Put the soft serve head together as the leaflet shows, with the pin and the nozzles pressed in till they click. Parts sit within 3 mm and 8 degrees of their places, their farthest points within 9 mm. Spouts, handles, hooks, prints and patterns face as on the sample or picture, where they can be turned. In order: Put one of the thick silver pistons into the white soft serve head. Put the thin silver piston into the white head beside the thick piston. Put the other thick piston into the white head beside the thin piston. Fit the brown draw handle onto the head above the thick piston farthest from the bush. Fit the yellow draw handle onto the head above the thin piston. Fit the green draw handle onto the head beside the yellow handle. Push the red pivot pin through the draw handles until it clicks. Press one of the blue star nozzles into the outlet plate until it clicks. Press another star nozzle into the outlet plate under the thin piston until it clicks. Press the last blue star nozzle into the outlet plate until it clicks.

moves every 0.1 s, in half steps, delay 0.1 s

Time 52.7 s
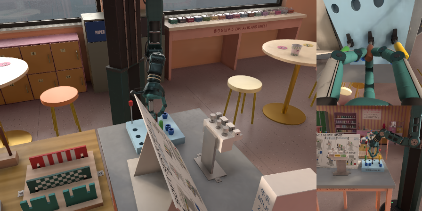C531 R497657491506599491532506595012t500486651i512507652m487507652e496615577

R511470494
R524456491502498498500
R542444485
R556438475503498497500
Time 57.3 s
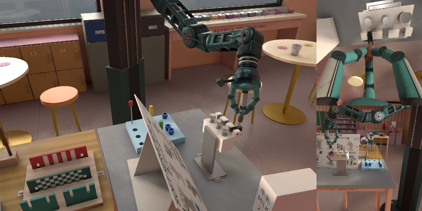C531 R572616432503600494531505595012t500486651i512507652m487507652e539571506

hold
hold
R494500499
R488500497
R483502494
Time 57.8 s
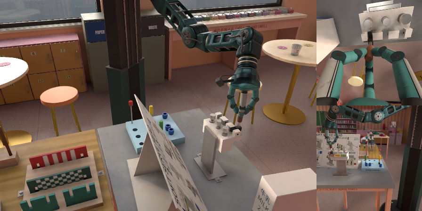C531 R571616432503600494531505595012t500486651i512507652m487507652e538571506

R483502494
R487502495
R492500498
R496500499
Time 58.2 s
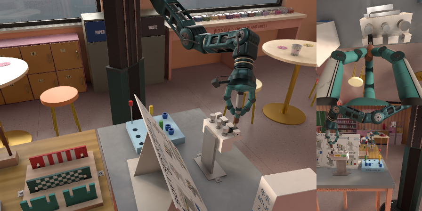C531 R568616431503600494531505595012t500486651i512507652m487507652e537572506

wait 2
Rt500516491i480488486m520488486
Rt500505497i493496496m507496496
Rt500499500i501500500m499500500
Rt500499500
Rt500499500i501501500m499501500
Rt500498500i501501500m499501500
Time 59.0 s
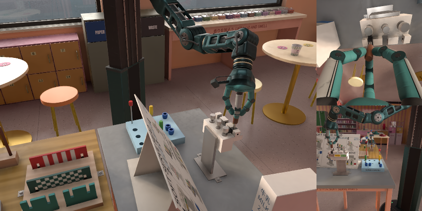C531 R567616430503600494531505595017t500483652i514508652m485508652e536572506

Rt500498500i502501500m498501500
hold
Ri502501500m498501500
Rt500499500i502501500
Rt500498501i502501500
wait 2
R500492500t500497500i503502500m497502500
R500484500
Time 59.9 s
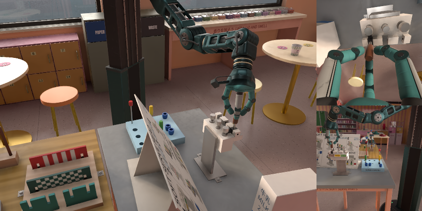C531 R567616430503600494531505595024t500480652i518510652m483510652e536572506

R497472503
R492464509498502500500t500497500i502501500m497501500
R477462522i502501500
R461472537500504500500
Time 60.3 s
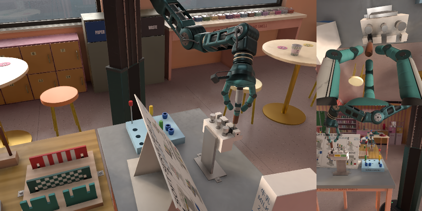C531 R567611431503600493531505595031t500476652i520512652m480512652e536572506

R445494554502504500500
R433514565504504501500
R425534574504504501500
R422546575504506501500
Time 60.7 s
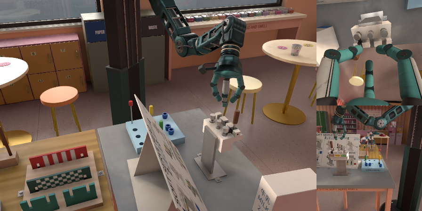C531 R556609441503600493533505594034t500475652i522513652m478513652e531584511

R420554575504506501500
R421554573506504501500
R420552575504504501500
R422548575504504501500
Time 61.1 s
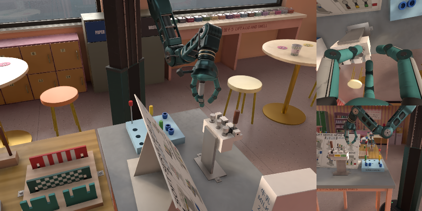C531 R540619456503600495537503593034t500475652i522513652m478513652e520599524

R421544579503506503500
R421540581503506503500
R421538581503506503500
R419534581504506501500
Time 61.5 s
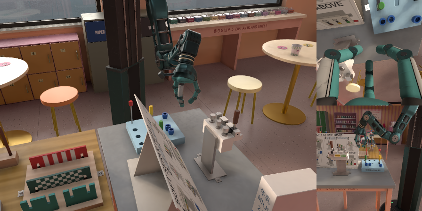C531 R524628472502600497540502592034t500475652i522513652m478513652e509610539

R421532583
R421534583503504503500
R423538582503506503500
R426542578503506503500
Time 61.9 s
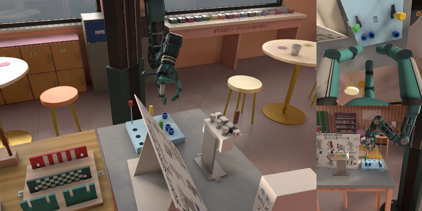C531 R508635489502600499543501590034t500475652i522513652m478513652e500615558

R435544572502506502500
R448542560502504502500
R464534543
R478524526502502500500
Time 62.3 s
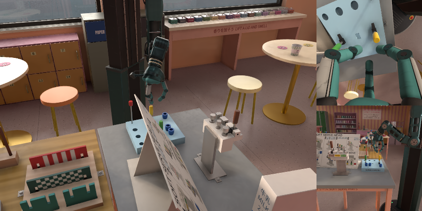C531 R494643504501600500547500588034t500475652i522513652m478513652e496615578

R491514512
hold
hold
hold
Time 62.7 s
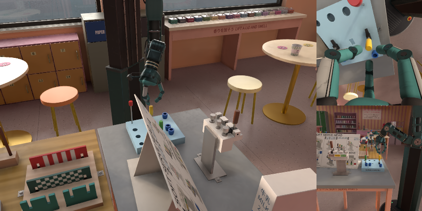C531 R491647508501600501547499588034t500475652i522513652m478513652e496614584

R498508500
R498520500
R498534500
R500542500498500502500t500503500i498499500m502499500
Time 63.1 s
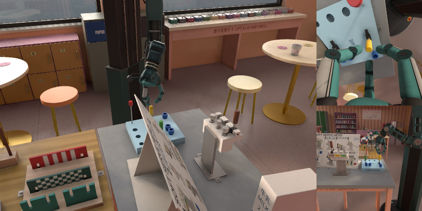C531 R491649507501600501547499588034t500475652i522513652m478513652e496614584

R500538500t500505500i496498500m504498500
R500528500t500505500
R500514500t500505500i496498500m504498500
Rt500505500i496498500m504498500
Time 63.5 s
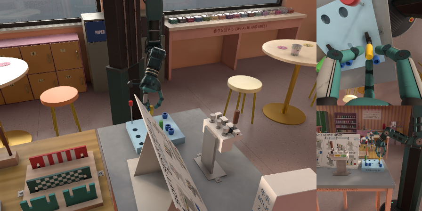C531 R491656507500600500547500588027t500479652i519511652m481511652e496614587

Rt500505500i496498500m504498500
Rt500505500i496498500m504498500
Rt500505500i496498500m504498500
Rt500499500i496498500m499500500
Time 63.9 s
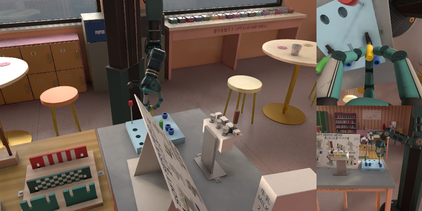C531 R491657507500600500547500588017t500485653i515509652m485509653e495614587

Rt500502499i499499499m502499499
R500502500t500511495i489493494m513492493
Rt500518491i481489488m522487487
Rt500517490i480489487m522487486
R500498500t500517491m521488487
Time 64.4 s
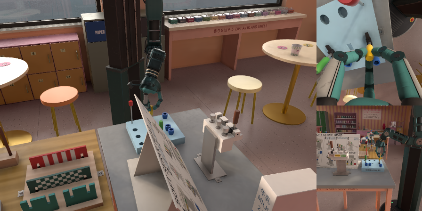C531 R491657507500600500547500588012t500487652i512507652m486508652e495614587

R500492500
R500484498
R508470491
R516458481
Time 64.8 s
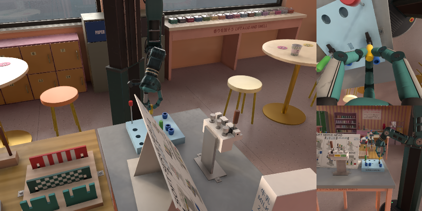C531 R491655507500600500547500588012t500487652i512507652m486508652e495614587

R531446468
R546438457502500502500
R561438446
R571440438
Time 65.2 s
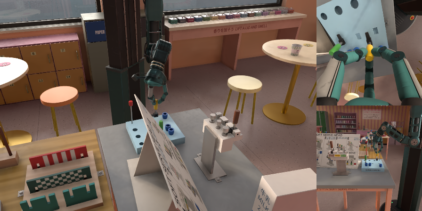C531 R498643500499600500547501588012t500487652i512507652m486508652e495615576

R576444434
R578446433
R580448433
R580448433500498498500
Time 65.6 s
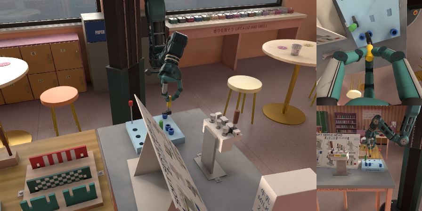C531 R514632487499600500547500588012t500487652i512507652m486508652e502614554

R579448435
R581446438
R581444440
R582442442
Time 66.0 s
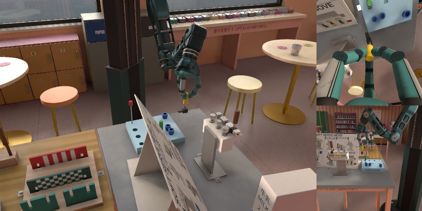C531 R530621474499600501547500588012t500487652i512507652m486508652e514607536

R582444442
R584446442
R583450440t500517490i480489487m522486485
R583458438498502500500t500520489i478487485m524485483
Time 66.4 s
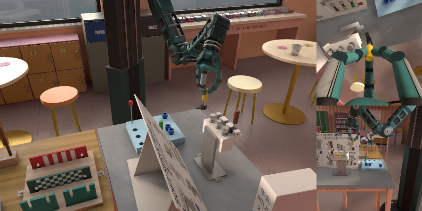C531 R547610462499600501547500588012t500487652i512507652m486508652e527595522

R581474436t500522487i475486482m527483480
R575492436i474485481m528483479
R563510444m528483479
R549520453m528483479
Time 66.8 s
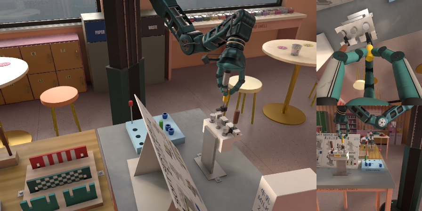C531 R563606449499600501547500588012t500487652i512507652m486508652e537580512

R530524468m528482479
R516520481498502498500m528482479
R506512491m528482479
R502504498498500498500t500517490i480489487m521486485
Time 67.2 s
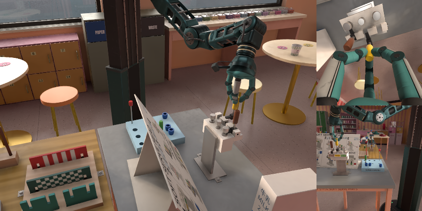C531 R569610443499600501548500588012t500487652i512507652m486508652e541572509

R500500500t500516492i482490489m520487487
Ri482490488m520486486
Rm520486486
R500504500t499516491m520486487
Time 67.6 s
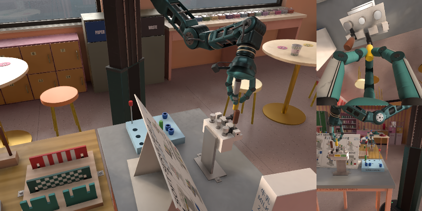C531 R570610443500600500548500588012t500487652i512507652m486508652e541573509

R502506500498498502500m520486487
R502516500498496502500m520486487
R502524500m520486486
R498524500m520486486
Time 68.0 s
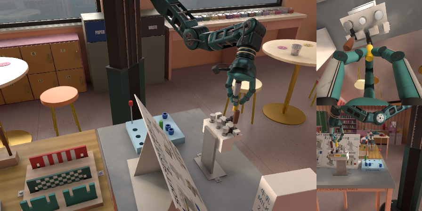C531 R570612443499600499546501589012t500487652i512507652m486508652e541574509

R497518497t499516491m520486486
R497510497t499516491m520486486
R498504500t499516491m520486486
Rt499516491m520486486
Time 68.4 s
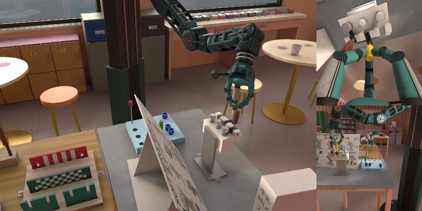C531 R569616442499600499546501589012t500487652i512507652m486508652e540575510

Rt499516491m520486486
Rt499516491m520486486
Rt499516491m520486486
R498498500498500500500t499516491m520486486
R494498499t499516491m520486486
R490500498498502500500t499516491m520486486
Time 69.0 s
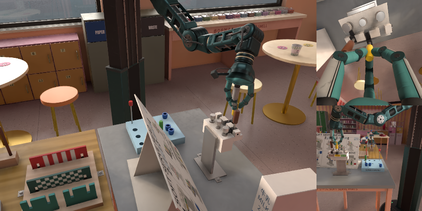C531 R569615442500600498546502589012t500487652i512507652m486508652e540575510

R490500498t499516491m520486486
R492500498t499516491m520485486
Rt499516491m520485486
Rt499516491m520485486
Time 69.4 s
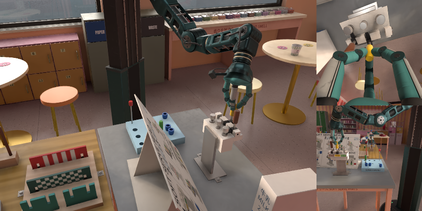C531 R567615442500600498547502588012t500487652i512507652m486508652e539576510

Rt499516491m520485486
Rt499516491m520485486
R500498500t499516491m520485486
R496498499t499516491m520485486
R491500496t499516491m520485486
R483502494t499516491m520485486
R481500494t499516491m519485486
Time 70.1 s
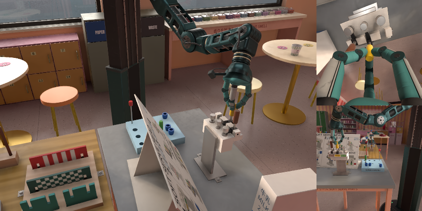C531 R567615442500600498547502588012t500487652i512507652m486508652e538577510

R485500495t499516491m519485486
R492502498t499516491m519485486
R496502499t499516491m519485486
Rt499516491m519485486
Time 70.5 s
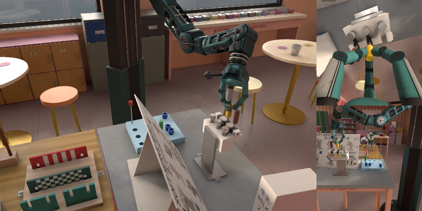C531 R564616440500600498547502588012t500487652i512507652m486508652e537578510

Rt499516491m519485486
Rt499516491m519485486
Rt499512494i486492492m515488491
Rt500504498i495497497m505496497
Rt500499500i501500500m499500500
Rt500499500
Rt500499500i501501500m499501500
Rt500498500i502501500m498501500
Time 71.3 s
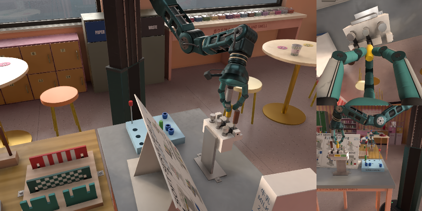C531 R563616440500600498547502588017t500484653i514508652m484509653e537578510

Rt500496500i503502500m497502500
hold
Rt500497500i502501500m499500500
Ri502501500
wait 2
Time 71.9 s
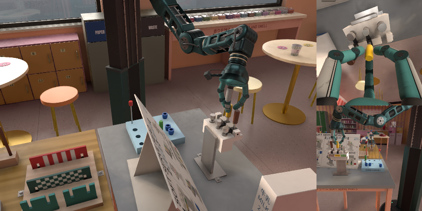C531 R563616440500600498547502588024t500480653i518510652m482510652e537578510

R500494500t500497500i503501500m498501500
R500486500
R498474502
R493464505t500498500i502501501m498501500
R479464512498498498500t500498500i502501501m498501500
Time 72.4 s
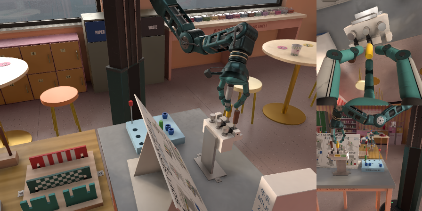C531 R563613441500600498547502588029t500477653i520511652m480511653e537577509

R463472521498496498500t500498500i502501500m498501500
R444496531498494498500
R430516538498492498500
R421540542498492498500
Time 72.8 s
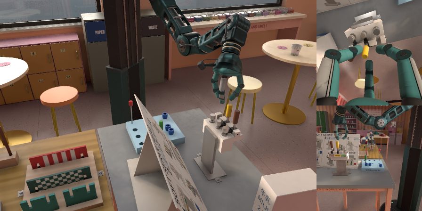C531 R557608444501600496545503589034t500475653i522512652m478513653e533582511

R417552543498494498500
R417560545500496498500
R417562545500496500500
R416560547500494500500
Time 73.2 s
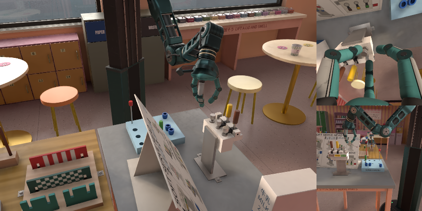C531 R540617453504600495541503591034t500475653i522513652m478513653e521597521

R416556549498494500500
R413552551498496500500
R413552551498496500500
R416556549498494500500
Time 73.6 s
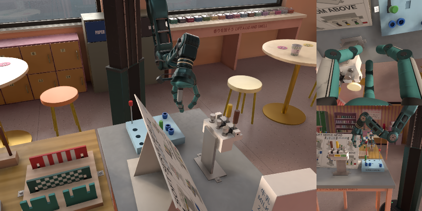C531 R523629463504600494538504593034t500475653i522513652m478513653e508608535

R422558547496494499500
R436556539496494499500
R450552532
R467540521498498500500
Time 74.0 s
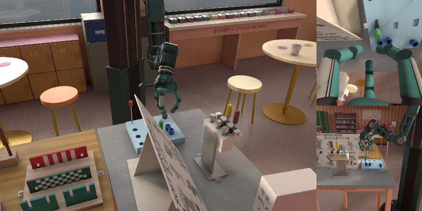C531 R507641472506600492534506594034t500475653i522513652m478513653e500614552

R479530514498498500500
R490514506
hold
hold
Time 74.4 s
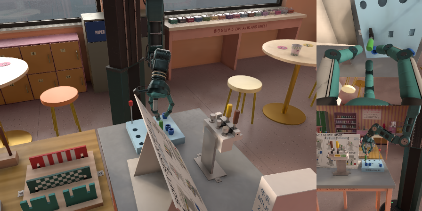C531 R502647476506599491532506594034t500475653i522513652m478513653e498615559

R502510498
R502520498
R502534498
R503542497500498500500t500503500i498499500m503499500
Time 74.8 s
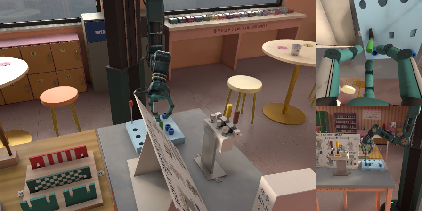C531 R502650475506599491532507594034t500475653i522513652m478513653e498615559

R502540498t500505500i496498500m504497500
R502528498t500505500
R500514500t500505500i496498500m505497500
Rt500505500i496498500m505497500
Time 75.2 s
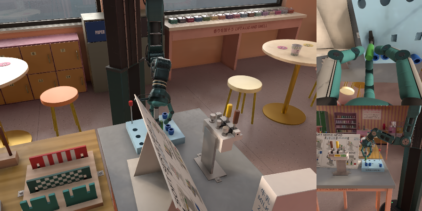C531 R502657475506599491532506595025t500480653i519511652m482510653e498615561

R500500500t500505500i496498500m505497500
Rt500505500i496498500m505497500
Ri496498500m503498500
Rt500500499i498499500m500500499
